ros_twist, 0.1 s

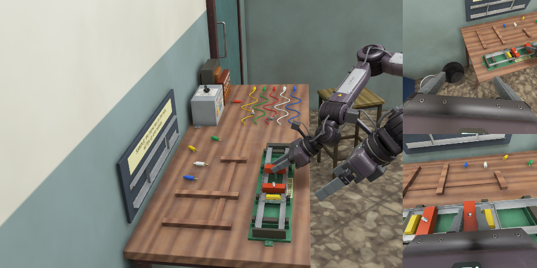R 571 47 60, 77 27 -58, 34 -94 0, 26. L 266 438 302, 68 5 -73, -1 -100 -8, 110. Base. Camera 22 1284 854, 51 -74 -44, -85 -52 -9

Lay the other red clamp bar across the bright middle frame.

right_twist: {linear: {x: -0.003, y: -0.007, z: -0.014}, angular: {x: 0.00, y: -0.07, z: 0.00}}
right_gripper: {position: 0.000}
left_twist: {linear: {x: 0.000, y: 0.000, z: 0.000}, angular: {x: 0.00, y: 0.00, z: 0.00}}
left_gripper: {position: 0.110}
cmd_vel: {linear: {x: 0.000, y: 0.000}, angular: {z: 0.00}}
